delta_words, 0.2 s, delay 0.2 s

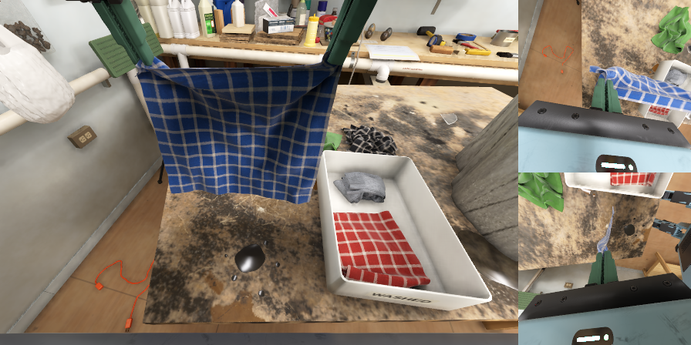R 105 82 298, -19 98 5, 20 9 -98, 2. L -162 84 301, 0 95 30, 100 0 1, 2. Base. Head 0 47. Camera 483, 0 73 68, 100 0 0

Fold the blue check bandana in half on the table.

R right 1 down 1 away 1 tipaway 0 close 2 L down 1 away 1 tipaway 0 open 1 B500500500 E500501
